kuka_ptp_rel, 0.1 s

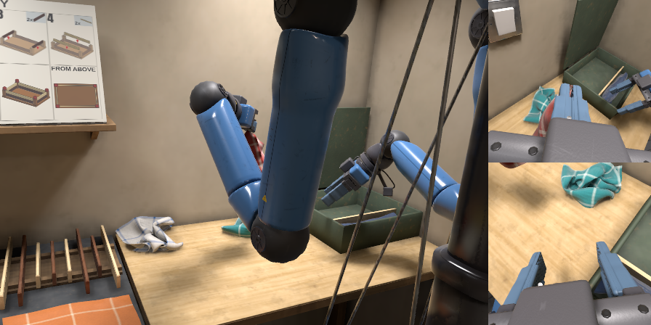R joints 9 -15 126 34 -85 -51, 429 -144 171, 46 50 -74, 73 -68 -1, 67. L joints 8 -1 135 55 -86 -39, 487 88 366, 55 -75 -37, -80 -59 0, 3. Torso joints 755. Base. Camera -424 577 549, 85 -45 -26, -45 -89 5

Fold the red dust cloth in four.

R: PTP_REL {A1 -0.42, A2 0.30, A3 -1.81, A4 3.35, A5 1.68, A6 -2.58}
R: GRIP(73.4)
L: PTP_REL {A1 0.56, A2 0.07, A3 -0.09, A4 1.18, A5 0.47, A6 -0.49}
L: GRIP(2.4)
